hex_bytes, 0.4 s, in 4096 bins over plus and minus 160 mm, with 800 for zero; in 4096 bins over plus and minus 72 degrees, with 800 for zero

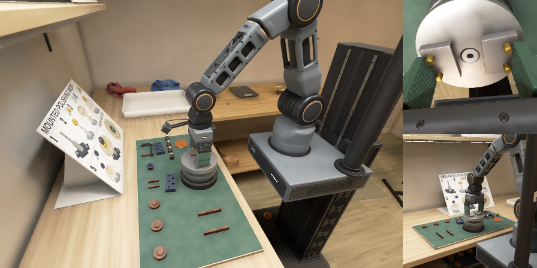R 3 407 549, 1 100 0, -27 0 96, 86. Base. Camera 526, 1 52 85, 100 -2 0

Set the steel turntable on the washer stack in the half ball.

80B80082F7FD807800000800800800
